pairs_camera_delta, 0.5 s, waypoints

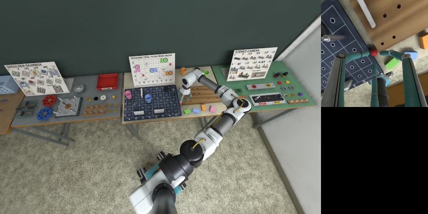R 196 -60 1113, 0 46 89, 58 72 -38, 39, tips 0 -25 199, 22 13 199, -22 13 200. Base. Head -36 62. Camera 1032, 0 -46 -89

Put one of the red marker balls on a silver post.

position x=-1 y=+20 z=+37 rotation rx=+0.1 ry=-0.1 rz=+0.0 grip=+1 index index_x=+0 index_y=+0 index_z=+0 middle middle_x=+0 middle_y=+0 middle_z=+0 | base forward=+0 left=+0 turn_left=+0.0 | head pan=+0.1 tilt=+0.0
